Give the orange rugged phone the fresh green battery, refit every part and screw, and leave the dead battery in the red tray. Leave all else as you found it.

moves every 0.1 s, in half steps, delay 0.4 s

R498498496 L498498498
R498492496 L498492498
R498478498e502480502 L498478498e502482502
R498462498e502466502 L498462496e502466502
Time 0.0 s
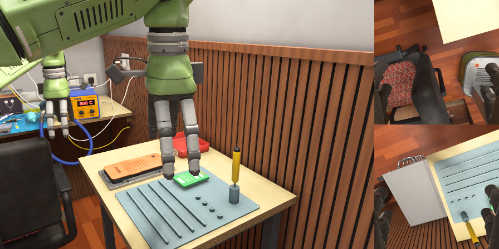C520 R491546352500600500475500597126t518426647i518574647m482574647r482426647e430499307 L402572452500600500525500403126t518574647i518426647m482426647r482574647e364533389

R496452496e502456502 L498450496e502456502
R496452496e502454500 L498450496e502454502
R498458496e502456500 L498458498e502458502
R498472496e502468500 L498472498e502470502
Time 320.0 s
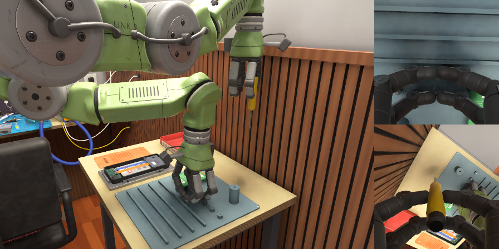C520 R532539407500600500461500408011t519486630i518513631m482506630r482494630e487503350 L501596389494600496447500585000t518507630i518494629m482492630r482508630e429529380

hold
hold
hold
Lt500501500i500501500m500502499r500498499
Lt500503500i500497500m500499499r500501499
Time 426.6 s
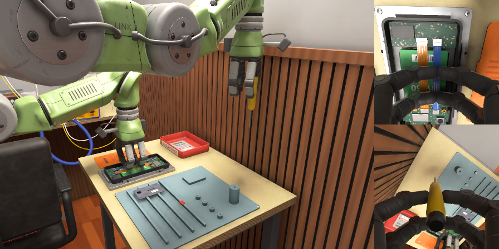C520 R532539407500600500461500408011t519486630i518513631m482506630r482494630e487504351 L458596429500600500447500585000t518507630i518494630m482494630r482506630e396542384

Ri505486492
Ri505486492 L496522498i500506498
Ri505486492 L496508498
Ri505486492 L496496498
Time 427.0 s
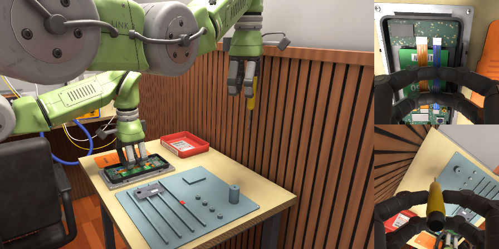C520 R532539406500600500461500408011t519486630i518513631m482506630r482494630e487504351 L459596429501600502446499584000t518506629i518495629m482494629r482505628e396543384

Ri505486492 L496486496t500496499m500507497r500494498
Ri505486492 L496482496m500507497
Ri505486492
Ri505486492
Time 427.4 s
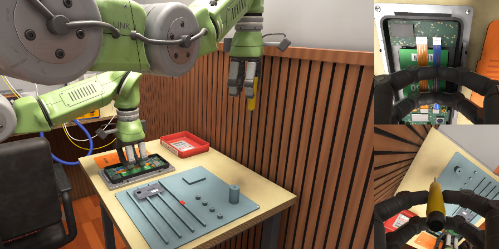C520 R532539407500600500461500408011t519486630i518513631m482506630r482494630e487504351 L459596429500600501447499585000t518506629i518495630m482494630r482506629e396543384

Ri505486492
Ri506486492
Ri506486492
Ri506486492 Lt500497498m500506497
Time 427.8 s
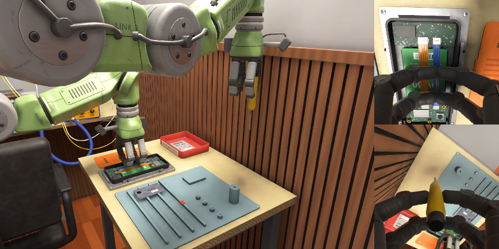C520 R532539407500600500461500408011t519486630i518513631m482506630r482494630e487504351 L458593429500600500447500585000t518506630i518495630m482494630r482506630e396542384

Ri506486492 Lt500499499i500502498m500503498r500498499
Ri506486492
Ri506486492 Lt500499499
Ri506486492 Lt500499499i500502499
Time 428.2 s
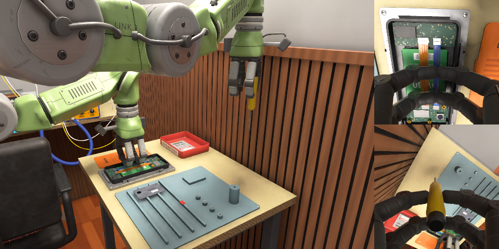C520 R532539407500600500461500408011t519486630i518513631m482506630r482494630e487504351 L458594429500600500447500585000t518506630i518495630m482494630r482506630e396542384

Ri506486492 L500498498m500502499
Ri506486492
Ri506486492 L498498498
Ri506486492 Lr500498498
Ri506486492
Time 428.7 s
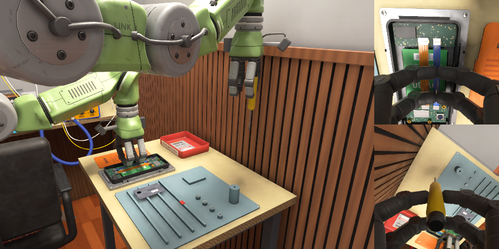C520 R532539407500600500461500408011t519486630i518513631m482506630r482494630e487504351 L458593429500600500447500585000t518507630i518494630m482494630r482506630e396542384

Ri506486492 Lr500499499
Ri506486492 Lt500502500i500499499m500499499r500502500
Ri506486492 Lt500506500i500494500m500494500r500506500
Ri506486492 Lt500507500i500492500m500491500r500508500
Ri506486492 Li500493501m500493501r500506501
Ri506486492
Ri506486492 L500494498m500499500
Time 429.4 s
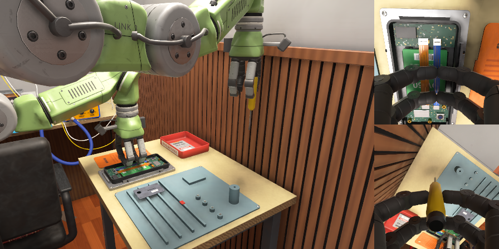C520 R532539407500600500461500408011t519486630i518513631m482506630r482494630e487504351 L458593429500600500447500585000t518508630i518493630m482493630r482508630e396542384

Ri506486492 L500478498
Ri506486492 L504464494500494500500
Ri506486492 L517464478502472498500t500499500i500501500m500501500r500499500
Ri506486492 L533474463502450496500
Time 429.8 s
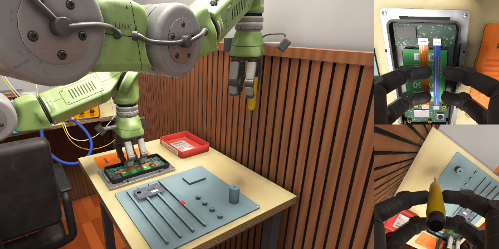C520 R532539407500600500461500408011t519486630i518513631m482506630r482494630e487504351 L458593429500600500447500585012t518514630i518486631m482486631r482514631e396542384

Ri506486492 L547488449504430496500
Ri506486492 L556496439504418496500
Ri506486492 L558500435506414496500
Ri506486492 L558500433506412496500
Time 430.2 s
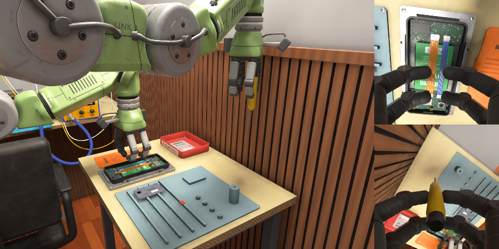C520 R532539407500600500461500408011t519486630i518513631m482506630r482494630e487504351 L461587426501600501436500577012t518514630i518486631m482486631r482514631e397541384

Ri506486492 L556500431506412498500
Ri506486492 L554500429506412498500
Ri506486492 L552500429506416500500
Ri506486492 L550500433504426500500
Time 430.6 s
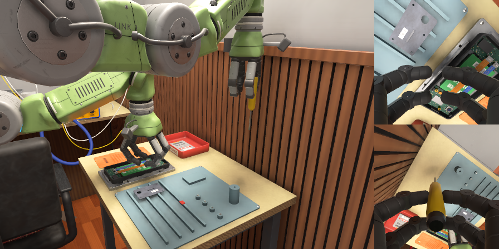C520 R532539407500600500461500408011t519486630i518513631m482506630r482494630e487504351 L473586414501600506404499528011t518514630i518487631m482486631r482513631e401542382

Ri506486492 L541500445502446500500
Ri506486492 L533500459502466500500
Ri506486492 L529500465500484498500
Ri506486492 L523502473
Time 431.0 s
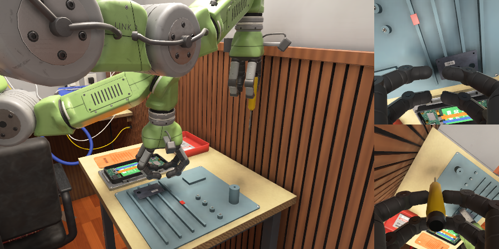C520 R532539407500600500461500408011t519486630i518513631m482506630r482494630e487504351 L484587399496599510406499466011t518514630i518487631m482487631r482513631e411541380

Ri506486492 L512508484
Ri506486492 L504510494
Ri506486492 L498508498500500500500
Ri506486492
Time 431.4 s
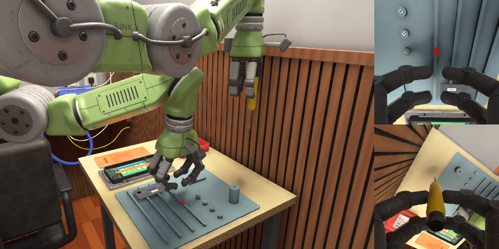C520 R533539407500600500461500408011t519486630i518513631m482506630r482494630e487504351 L492587390493599510415500447011t518514630i518487631m482487631r482513631e420539377

Ri506486492
Ri506486492
Ri506486492
Ri506486492
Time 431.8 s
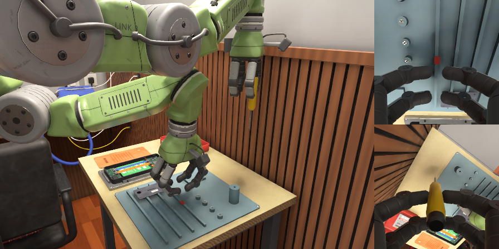C520 R532539407500600500461500408011t519486630i518513631m482506630r482494630e487504351 L493589389493599510415500447011t518514630i518487631m482487631r482513631e421539377

Ri506486492
Ri506486492
Ri506486492 L498504500
Ri506486492 L498520498500498500500
Ri506486492 L498532498500496500500
Ri506486492 L498530496
Ri506486492 L498520498
Ri506486492 L496512500
Ri506486492 L498508500
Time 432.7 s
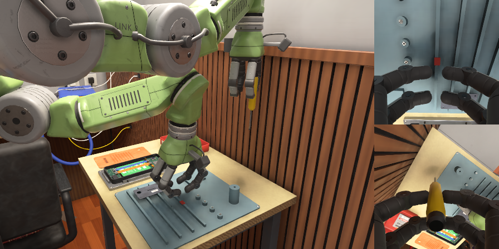C520 R532539407500600500461500408011t519486630i518513631m482506630r482494630e487504351 L493591389493599510416500446011t518514630i518487631m482487631r482513631e421539377

Ri506486492
Ri506486492
Ri506486492
Ri506486492
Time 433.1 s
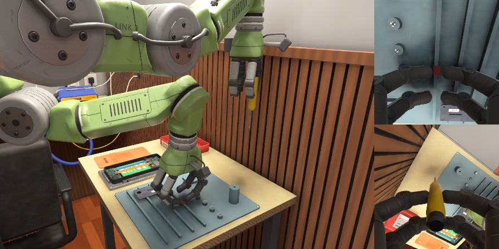C520 R532539407500600500461500408011t519486630i518513631m482506630r482494630e487504351 L493596388493599510416500445011t518514630i518487631m482487631r482513631e421540376

Ri506486492 Lt500497500i500504500m500504500r500496500
Ri506486492 Lt500496500i500505500m500505500r500495500
Ri506486492 Lt500496501i500505500m500505500r500495500
Ri506486492 Lt500496501i500505500m500505500r500495500
Ri506486492 Lt500501500i500501500m500505500r500495500
Ri506486492 Lt500499498i500504497m500503498r500497498
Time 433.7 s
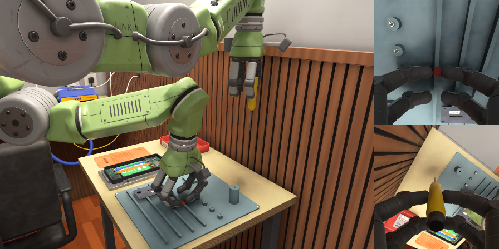C520 R532539407500600500461500408011t519486630i518513631m482506630r482494630e487504351 L493597389493599510416500445008t518512630i518488631m482488631r482512631e421540376

Ri506486492 Lt500496496i500509494m500506495r500494495
Ri506486492 Lt500496498i500505497m500503497r500496497
Ri506486492 Lt500495497i500507496m500505497r500495497
Ri506486492 Lt500494497i500508496r500495497
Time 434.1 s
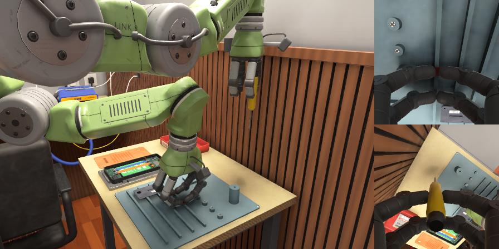C520 R532539407500600500461500408011t519486630i518513631m482506630r482494630e487504351 L493597389493599510416500445003t518510631i518491632m482493631r482507631e421540376

Ri506486492 Li500509496m500506497r500494497
Ri506486492 Lt500493496i500510495m500507496r500493496
Ri506486492
Ri506486492 L498498500t500492495i500511493m500509495r500491495
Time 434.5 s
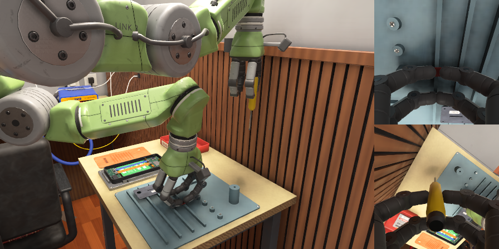C520 R532539407500600500461500408011t519486630i518513631m482506630r482494630e487504351 L493597389493599510416500445003t518511631i518491631m482494629r482506629e421540376

Ri506486492 L498492500i500512492
Ri506486492 L494482504t500491495i500513492m500510494r500490494
Ri506486492 L487474520
Ri506486492 L477474539t500490494i500515491m500511493r500488493
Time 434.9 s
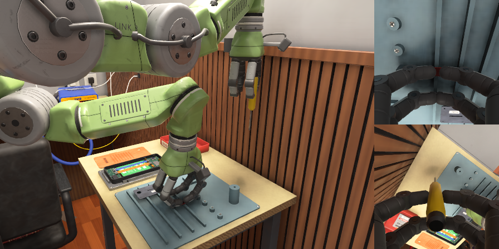C520 R532539407500600500461500408011t519486630i518513631m482506630r482494630e487504351 L493597389493599510416500445003t518510631i518491631m482494629r482506629e421540376

Ri506486492 L464484565i500516490m500512492r500488492
Ri506486492 L456494585
Ri506486492 L452498593500502500500
Ri506486492 L452498593
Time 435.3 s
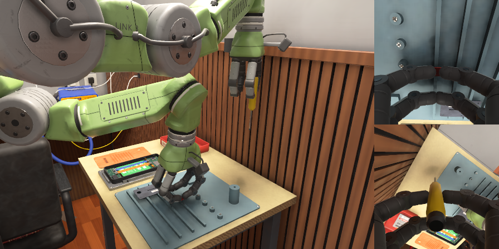C520 R533539407500600500461500408011t519486630i518513631m482506630r482494630e487504351 L492594390493599510416500445003t518510631i518491631m482494629r482506629e420540377

Ri506486492 L452500591502502502500
Ri506486492 L456500585
Ri506486492 L464498569
Ri506486492 L471498553
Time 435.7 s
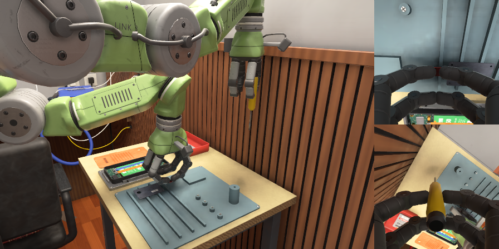C520 R532539407500600500461500408011t519486630i518513631m482506630r482494630e487504351 L483592409494599509416500446003t518510631i518491631m482494629r482506629e412542383

Ri506486492 L477500541
Ri506486492 L481502532
Ri506486492 L487508520
Ri506486492 L494512508
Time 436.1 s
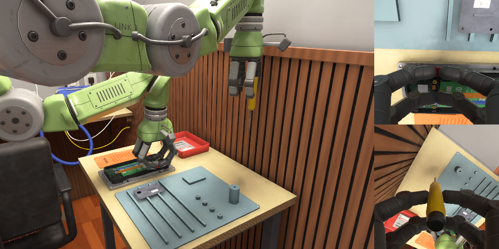C520 R532539407500600500461500408011t519486630i518513631m482506630r482494630e487504351 L475592425493599510415499447003t518510631i518491631m482494629r482506629e410542387

Ri506486492
Ri506486492
Ri506486492
Ri506486492
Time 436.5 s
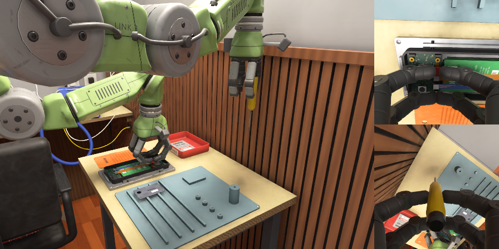C520 R532539407500600500461500408011t519486630i518513631m482506630r482494630e487504351 L471593432493599510415499447003t518510631i518491631m482494629r482506629e409542389

Ri506486492
Ri506486492
Ri506486492
Ri506486492
Ri506486492 L500500498
Ri506486492 L500502498
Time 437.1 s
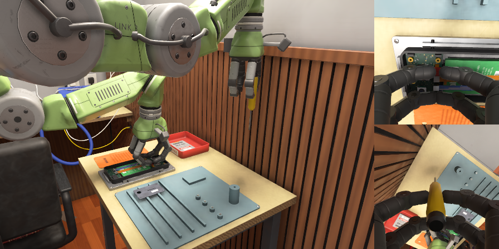C520 R532539407500600500461500408011t519486630i518513631m482506630r482494630e487504351 L471594432493599510416499447003t518510631i518491631m482494629r482506629e409542389

Ri506486492 L500506498
Ri506486492 L500506498
Ri506486492
Ri506486492 L498502498
Ri506486492
Ri506486492
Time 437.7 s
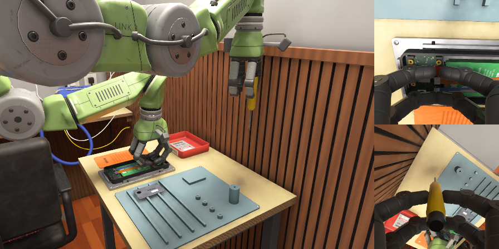C520 R532539407500600500461500408011t519486630i518513631m482506630r482494630e487504351 L472595432493599510415499447003t518510631i518491631m482494629r482506629e409542389

Ri506486492
Ri506486492 Lt500493496i500511494m500508495r500492495
Ri506486492 Lt500498499i500503499m500502499r500498499
Ri506486492 Lt500501500i500499500m500499500r500501500
Ri506486492 Lt500502500i500498500m500498500r500502500
Ri506486492 Lt500503500i500497500m500498500r500502500
Ri506486492 Lt500503500i500497500m500498500r500502500
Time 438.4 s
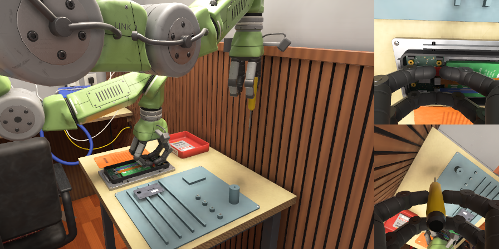C520 R532539407500600500461500408011t519486630i518513631m482506630r482494630e487504351 L472595432493599510415500447003t518510631i518491631m482494629r482506629e409542389

Ri506486492 Lt500504500i500496500m500497500r500503500
Ri506486492 Lt500504501
Ri506486492 Lt500504501
Ri506486492
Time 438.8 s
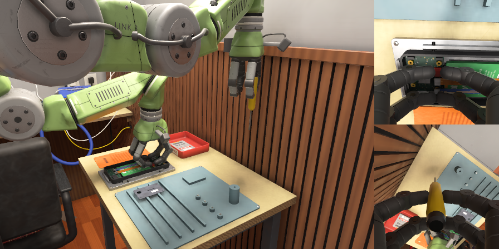C520 R532539407500600500461500408011t519486630i518513631m482506630r482494630e487504351 L472595432493599510416499447006t518512631i518490631m482492630r482508630e409543389

Ri506486492 L498496498t500503501
Ri506486492 L498486498
Ri506486492 L500478500t500501501
Ri506486492 L500484500t500497500m500498501r500502501
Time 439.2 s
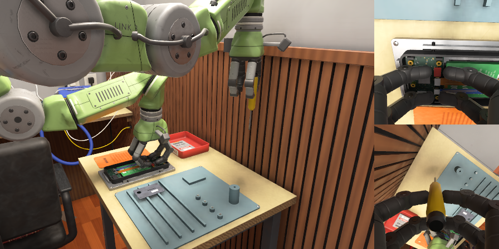C520 R532539407500600500461500408011t519486630i518513631m482506630r482494630e487504351 L472595432493599510416499447013t518515630i518486631m482489630r482510630e409543388

Ri506486492 L498494498t500496499
Ri506486492 Li500501500r500503501
Ri506486492 Lr500502500
Ri506486492 L498498498500508500500t500496500i500505499m500504500r500496500
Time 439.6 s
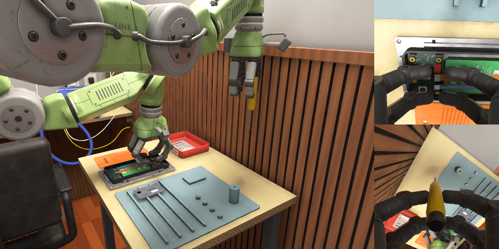C520 R532539407500600500461500408011t519486630i518513631m482506630r482494630e487504351 L472592432493599510415500447016t518518632i518486631m482489630r482510630e409542389

Ri506486492 L498498494498528498500t500495500i500506499m500505500r500495500
Ri506486492 L496498488496548498500t500495500m500505500r500495500
Ri506486492 L494496484496566498500t500496500i500505500m500505500r500495500
Ri506486492 L494494484494576498500t500496500i500505500m500504500r500495500
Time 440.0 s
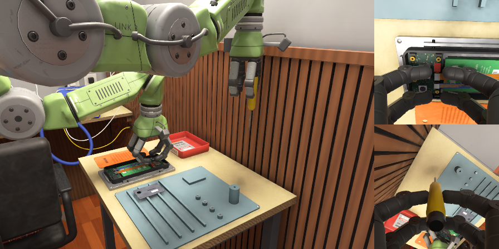C520 R532539407500600500461500408011t519486630i518513631m482506630r482494630e487504351 L472592432493599510415500447011t518514631i518487631m482488630r482513631e409542389

Ri506486492 L492496484494580500500t500496500
Ri506486492 L492496486494580500500t500499499i500502499m500503498r500497498
Ri506486492 L494496488494582502500t500498498i500504497m500505497r500495497
Ri506486492 L496496490494582502500
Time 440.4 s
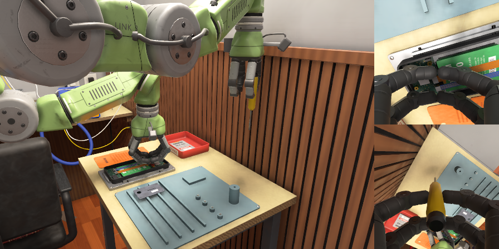C520 R532539407500600500461500408011t519486630i518513631m482506630r482494630e487504351 L471592429499600509400500491000t518507631i518493631m482493631r482507631e405543387

Ri506486492 L496496492494582504500i500504498m500505498
Ri506486492 L496496494494576504500
Ri506486492 L498496496496564504500
Ri506486492 L498498496498546504500r500496498
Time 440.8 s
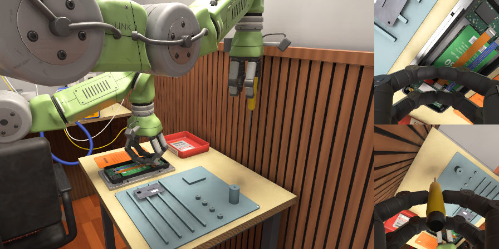C520 R532539407500600500461500408011t519486630i518513631m482506630r482494630e487504351 L470591427502600505409500542000t518507631i518494630m482494631r482506631e403543386

Ri506486492 L500498498500524502500m500504498
Ri506486492
Ri507486492
Ri507486492 L498498498500500500500r500497498
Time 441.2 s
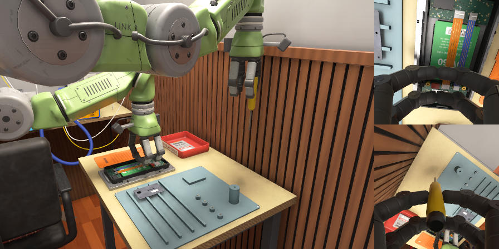C520 R532539407500600500461500408011t519486630i518513631m482506630r482494630e487504351 L470591426500600500441500581000t518507630i518494630m482494631r482506631e404542387

Ri507486492 Lm500503498
Ri507486492 Li500503499
Ri507486492 Lt500499499
Ri507486492
Ri507486492 L498502500i500503498m500503498
Ri507486492 L498514500r500497498
Ri507486492 L498522500i500502498
Ri507486492 L498520500
Ri507486492 L500516500m500502498r500498498
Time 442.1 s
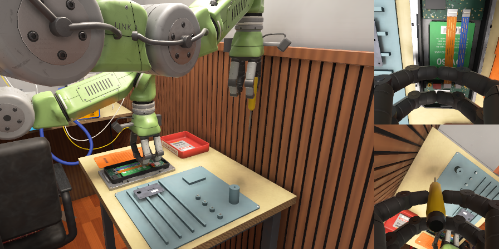C520 R532539407500600500461500408011t519486630i518513631m482506630r482494630e487504351 L470591426500600500447500585000t518507631i518494631m482494631r482506631e404541387

Ri507486492 L500516498
Ri507486492 L498516498
Ri507486492 L496522498
Ri507486492 L496528498
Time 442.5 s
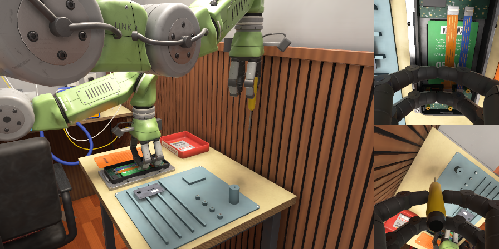C520 R532539407500600500461500408011t519486630i518513631m482506630r482494630e487504351 L470594426500600500447500585000t518507630i518494630m482494631r482506631e404542387

Ri507486492 Lt500499499r500498500
Ri507486492 L496522498m500501501
Ri507486492 L496506498i500501501
Ri507486492 L496488498
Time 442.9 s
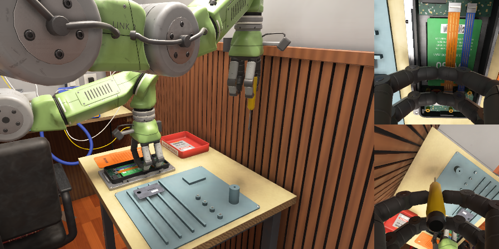C520 R532539407500600500461500408011t519486630i518513631m482506630r482494630e487504351 L470596426501600500447500585000t518507630i518495629m482494628r482507629e404542387

Ri507486492 L496472498
Ri507486492 L496464498
Ri507486492 L496476496
Ri507486492
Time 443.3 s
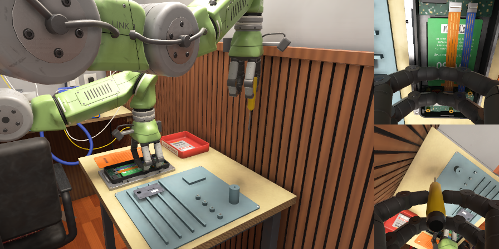C520 R532539407500600500461500408011t519486630i518513631m482506630r482494630e487504351 L470596426501600500447501585000t518507630i518495629m482494628r482507628e404542387

Ri507486492 L498498498m500502499
Ri507486492
Ri507486492
Ri507486492
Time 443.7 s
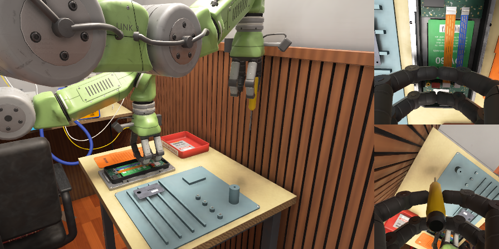C520 R533539407500600500461500408011t519486630i518513631m482506630r482494630e487504351 L470591426500600500447500585000t518508630i518494630m482494630r482507630e404541387

Ri507486492 Li500502499
Ri507486492
Ri507486492 L498502498
Ri507486492 L500516498
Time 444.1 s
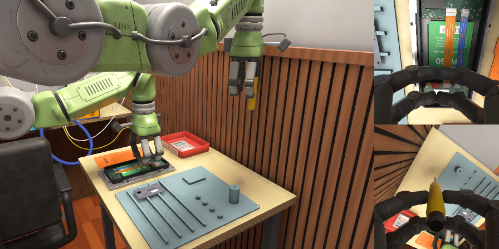C520 R532539407500600500461500408011t519486630i518513631m482506630r482494630e487504351 L470591426500600500447500585000t518508630i518494630m482494630r482507630e404541387

Ri507486492 L500526498
Ri507486492 L498522498
Ri507486492 L498516498
Ri507486492 L498516498r500497499
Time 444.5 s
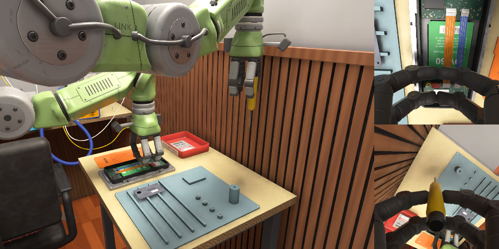C520 R532539407500600500461500408011t519486630i518513631m482506630r482494630e487504351 L470591426500600500447500585000t518508630i518494630m482494630r482507630e404541387

Ri507486492 L498520496
Ri507486492 L496526498
Ri507486492 L496532498
Ri507486492 L496532498r500498500
